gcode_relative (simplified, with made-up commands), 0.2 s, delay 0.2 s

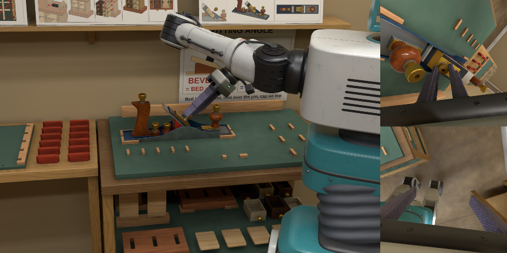R 269 -200 302, 0 0 -100, 0 -100 0, 128. L 342 505 92, -32 63 -71, -84 15 52, 23. Base. Camera -977 162 682, 88 23 -42, 27 -96 4

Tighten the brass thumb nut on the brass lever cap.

T2 G91 G1 X-2.1 Y-0.3 Z0.5 A5.4 B-16.6 C17.1 S38.1
